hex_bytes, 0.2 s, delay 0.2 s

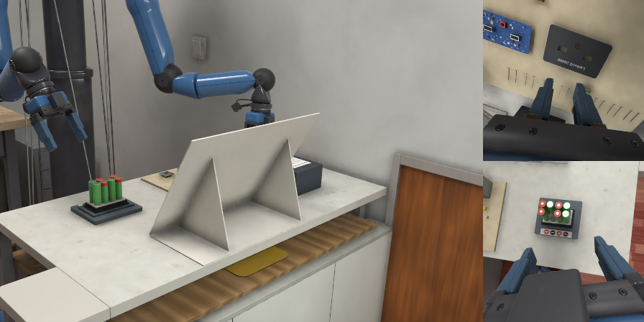R -428 388 1323, 48 84 -25, -46 0 -89, 94. L 68 497 1653, -4 99 -15, 61 14 78, 33. Base. Camera 562, 1 31 95, 100 -4 0

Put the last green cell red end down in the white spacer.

8008008008008008000027FD87883B7B480B861A63800800800
